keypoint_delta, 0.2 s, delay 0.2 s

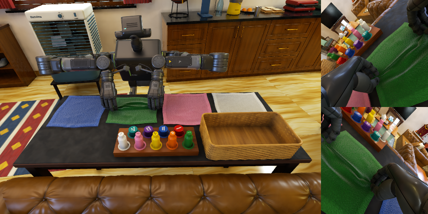R -249 554 679, 0 100 0, 17 -1 -98, 1, tips 17 46 120, 21 61 125, 4 61 125, -12 55 122, -28 57 109. L -49 554 680, 0 100 0, 17 0 99, 2, tips 18 -44 122, 24 -60 126, 3 -60 125, -13 -54 122, -28 -56 109. Base. Camera 572, -1 64 77, 100 2 0

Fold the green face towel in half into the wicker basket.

R500482500500499496499500505t503522488i499480492m501490496r500500500l500501500 L499483501501500497502500506t501474486i497521492m501509496r500502500l500501500 B500500500
